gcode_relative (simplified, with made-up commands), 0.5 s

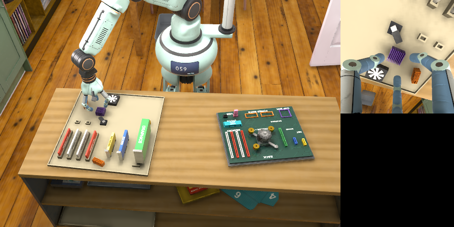R 427 -375 69, 0 3 -100, -17 -99 -3, 58, tips 0 -37 146, 32 18 147, -32 18 146. Base. Camera 1474 85 1176, -67 -9 -74, -8 100 -4

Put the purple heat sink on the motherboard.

G91 G1 X-1.7 Y-0.6 Z-9.9 A-1.5 B0.4 C6.0 S57.8
